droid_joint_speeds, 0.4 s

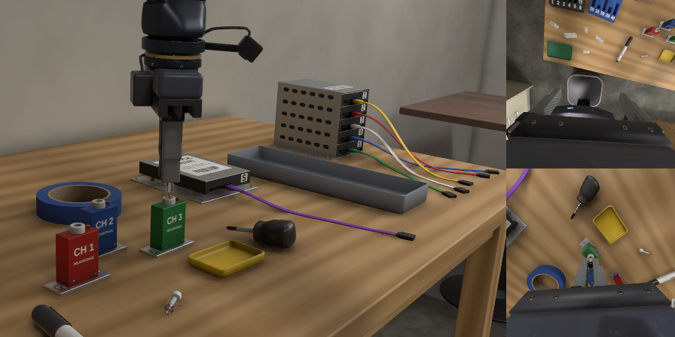R joints 23 56 5 41 -24 77 -60, 615 -452 98, 0 0 -100, -70 72 0, 9. L joints -42 37 0 61 -15 95 42, 444 -45 357, 0 0 -100, 0 -100 0, 110. Torso joints 502. Camera 191 182 308, 43 -86 -26, -89 -46 6

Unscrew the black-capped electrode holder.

[0.10, 0.01, 0.29, -0.01, -0.24, 0.05, -2.02, 0.94, 0.00, 0.00, 0.00, 0.00, 0.00, 0.00, 0.00, 0.00, 0.000]
